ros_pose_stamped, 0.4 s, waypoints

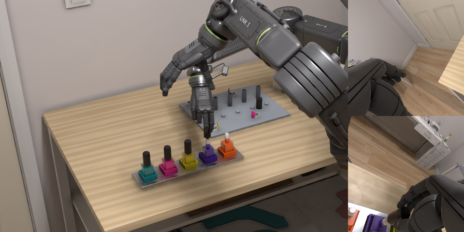R 495 -85 123, 0 0 -100, -43 90 0, 14, tips 12 25 105, 20 51 106, 5 52 105, -9 36 47, -18 35 42. L 433 217 412, 0 0 -100, -93 -38 0, 81, tips 13 10 103, 18 -89 104, 3 -90 105, -11 -90 102, -24 -88 86. Base. Camera 35 1256 993, 33 -80 -51, -93 -36 -4
right_pose: {position: {x: 0.4948, y: -0.0851, z: 0.1229}, orientation: {x: 0.218, y: -0.976, z: -0.002, w: 0.001}}
right_gripper: {position: 0.0140}
right_thumb: {thumb_x: 0.0119, thumb_y: 0.0246, thumb_z: 0.1046}
right_index: {index_x: 0.0201, index_y: 0.0507, index_z: 0.1056}
right_middle: {middle_x: 0.0047, middle_y: 0.0515, middle_z: 0.1054}
right_ring: {ring_x: -0.0085, ring_y: 0.0356, ring_z: 0.0472}
right_little: {little_x: -0.0184, little_y: 0.0354, little_z: 0.0424}
left_pose: {position: {x: 0.4330, y: 0.2169, z: 0.4121}, orientation: {x: -0.831, y: 0.557, z: 0.001, w: 0.000}}
left_gripper: {position: 0.0806}
left_thumb: {thumb_x: 0.0127, thumb_y: 0.0103, thumb_z: 0.1033}
left_index: {index_x: 0.0177, index_y: -0.0890, index_z: 0.1043}
left_middle: {middle_x: 0.0033, middle_y: -0.0895, middle_z: 0.1052}
left_ring: {ring_x: -0.0105, ring_y: -0.0901, ring_z: 0.1021}
left_little: {little_x: -0.0237, little_y: -0.0879, little_z: 0.0857}
base: {forward: 0.0000, left: 0.0000, turn_left: 0.000}

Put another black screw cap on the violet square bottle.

right_pose: {position: {x: 0.4941, y: -0.0878, z: 0.1050}, orientation: {x: 0.218, y: -0.976, z: -0.002, w: 0.001}}
right_gripper: {position: 0.0000}
right_thumb: {thumb_x: 0.0128, thumb_y: 0.0371, thumb_z: 0.1014}
right_index: {index_x: 0.0188, index_y: 0.0448, index_z: 0.1035}
right_middle: {middle_x: 0.0045, middle_y: 0.0451, middle_z: 0.1026}
right_ring: {ring_x: -0.0086, ring_y: 0.0358, ring_z: 0.0471}
right_little: {little_x: -0.0181, little_y: 0.0355, little_z: 0.0423}
left_pose: {position: {x: 0.4329, y: 0.2166, z: 0.4121}, orientation: {x: -0.831, y: 0.557, z: 0.001, w: 0.000}}
base: {forward: 0.0001, left: 0.0000, turn_left: 0.000}
